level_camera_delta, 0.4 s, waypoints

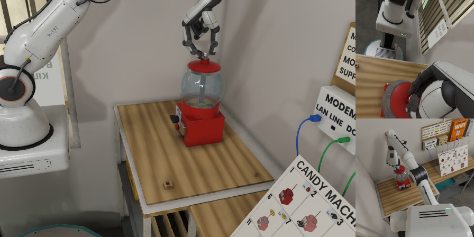R 114 343 1051, 31 95 -8, -92 33 22, 24, tips 21 44 176, 33 88 177, 8 90 178, -14 61 79, -31 59 72. Base. Camera 701, 3 51 86, 100 -5 0

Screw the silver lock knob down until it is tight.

R500500501500493500502t500499500i500501500m500501500r500500500l501500500 B500500500
